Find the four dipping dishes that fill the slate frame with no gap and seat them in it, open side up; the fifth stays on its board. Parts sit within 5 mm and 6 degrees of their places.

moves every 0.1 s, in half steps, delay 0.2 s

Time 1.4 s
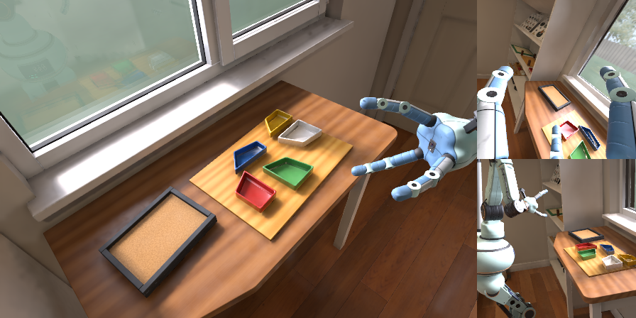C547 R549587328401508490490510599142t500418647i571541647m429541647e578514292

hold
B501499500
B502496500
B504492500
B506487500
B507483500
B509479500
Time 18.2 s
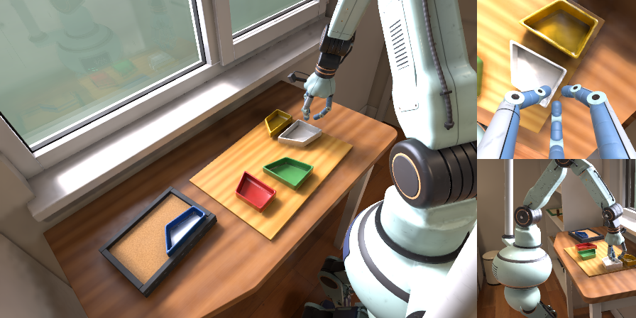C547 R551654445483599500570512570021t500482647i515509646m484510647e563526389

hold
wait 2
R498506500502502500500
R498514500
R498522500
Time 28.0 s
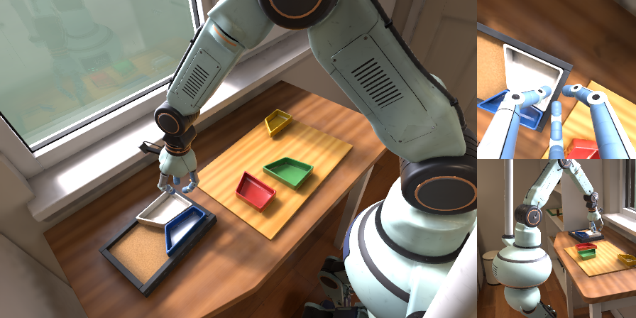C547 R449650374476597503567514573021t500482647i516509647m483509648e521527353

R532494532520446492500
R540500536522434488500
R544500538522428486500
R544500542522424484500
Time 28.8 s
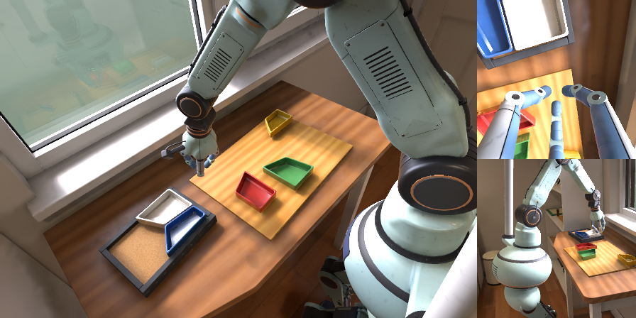C547 R466649390485598513476484596021t500482647i516509647m484509647e528523356

R544500542516426480500
R546500542514426478500
R548500542514424476500
R546500542512426476500
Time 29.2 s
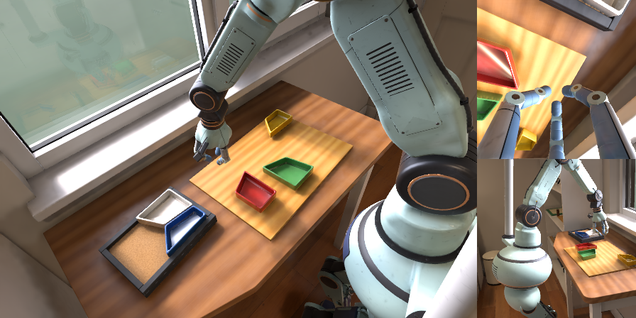C547 R476649399492598518426482564021t500482647i516509647m484509647e531522359

R544500544510426474500
R546500544510426472500
R546500542508426472500
R546500542506426472500
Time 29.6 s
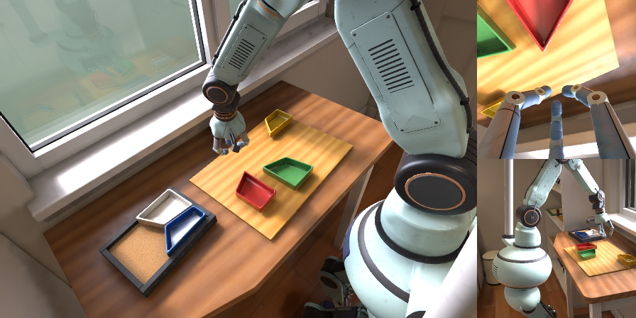C547 R487649409499597523401496512021t500482647i516509647m484509647e533522361

R546500544506426470500
R546500544504426470500
R546500542502428468500
R546500542502428466500
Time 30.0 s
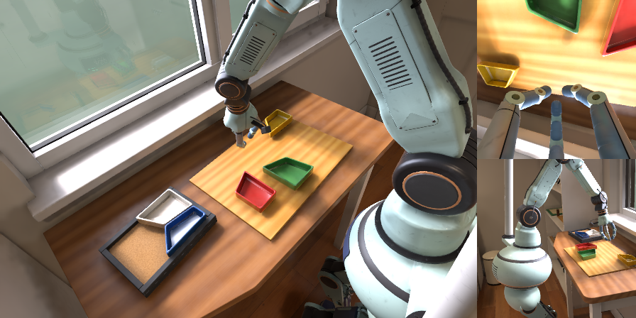C547 R499649419507596529415520452021t500482647i516509647m484509647e535522364

R546500544500426466500
R546502544498428466500
R546504542496430464500
R546506542494430462500
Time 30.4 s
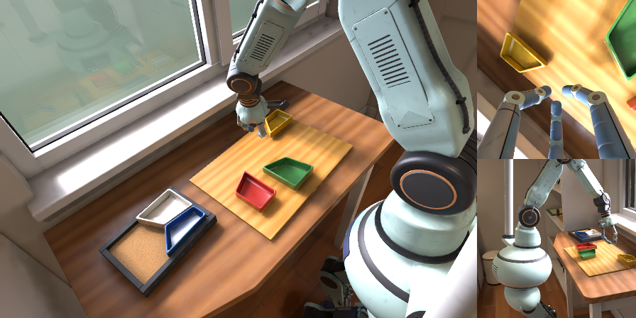C547 R508649428513594533454535419021t500482647i516509647m484509647e537523368

R546508544492430462500
R546510544490430462500
R546514544488430462500
R546516542488432462500
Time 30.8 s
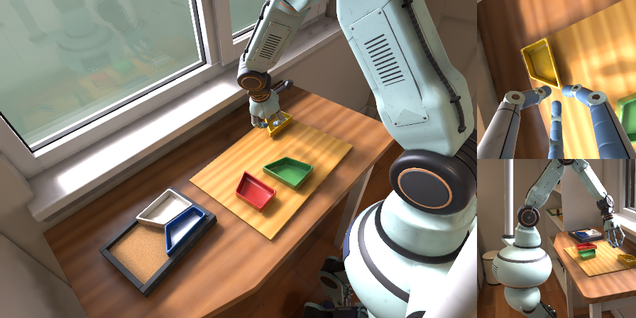C547 R519651437521591536512534407021t500482647i516509647m484509647e538525373

R540514536488440464500
R532512532488450470500
R524510522492466478500
R514506512496482488500
